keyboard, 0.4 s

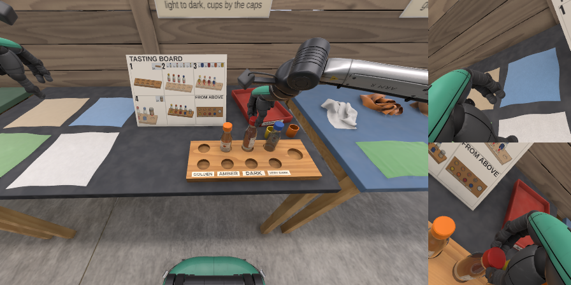R 132 284 367, 0 100 0, -14 0 99, 22, tips 15 27 124, 23 65 125, 7 63 125, -10 43 56, -22 42 51. L -457 172 369, -7 98 17, 42 18 -89, 56, tips 15 -11 124, 24 -82 125, 6 -82 125, -10 -41 66, -21 -39 60. Base. Head 0 38. Camera 449, 0 73 68, 100 0 0

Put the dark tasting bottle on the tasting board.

R> d2 f14 x15 L> x1
